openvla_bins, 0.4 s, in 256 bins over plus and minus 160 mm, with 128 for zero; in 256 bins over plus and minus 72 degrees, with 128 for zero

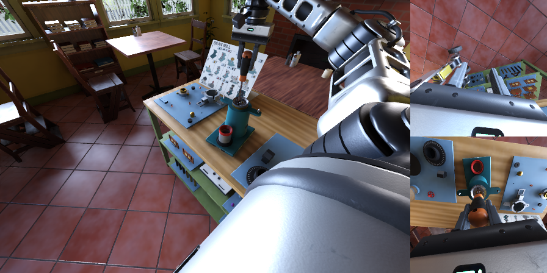R 141 -251 521, -1 68 73, -87 -36 33, 33. L -392 231 244, 0 69 73, -21 -71 67, 52. Base. Head -42 47. Camera 1340, 0 -68 -73

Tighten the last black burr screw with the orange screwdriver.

128 127 129 128 189 194 48 128 128 128 128 128 128 120 128 128 128 128 128
